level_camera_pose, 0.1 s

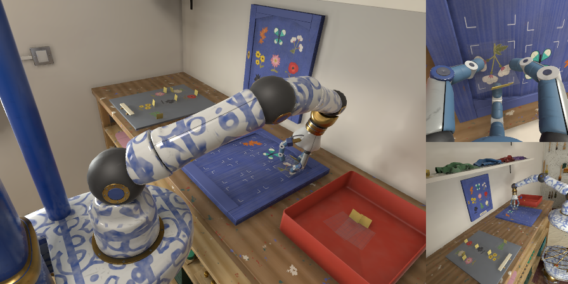R 287 553 764, -25 96 15, -2 -16 99, 44, tips 0 -30 147, 26 15 147, -26 15 146. Base. Camera 593, 2 53 85, 100 -3 0
R572638441475596515498484599044t500500500i500500500m500500500 B500500500

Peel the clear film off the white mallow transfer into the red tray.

R572639441486599508493491599044
